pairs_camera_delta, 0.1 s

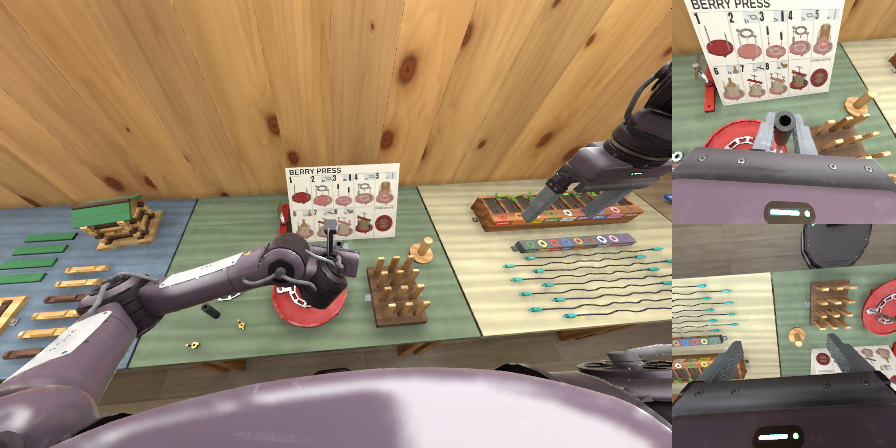R 406 -22 403, 0 62 78, -99 8 -6, 110. L 8 60 587, 15 -20 97, 98 14 -12, 22. Base. Camera 777, 0 -62 -79

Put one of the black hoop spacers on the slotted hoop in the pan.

R: position x=+0 y=+0 z=+0 rotation rx=+0.0 ry=+0.0 rz=+0.0 | L: position x=-1 y=+9 z=+10 rotation rx=-0.2 ry=+0.1 rz=+0.0 grip=-22
